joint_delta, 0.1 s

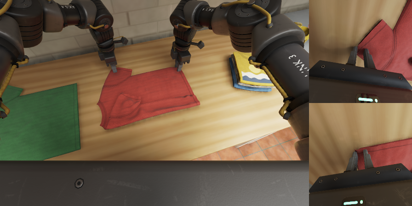R joints 91 -1 -123 47 -65 22 35, 652 -122 15, 0 0 -100, -96 -30 0, 19. L joints 93 12 -124 60 -62 19 -111, 644 207 15, 1 0 -100, -96 -29 -1, 20. Torso joints 699. Base. Head 0 60. Camera 116 0 578, 50 0 -87, 0 -100 0

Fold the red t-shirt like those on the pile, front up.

R500507506515500490505498 L499499500502497503501498 B500500500 E499500
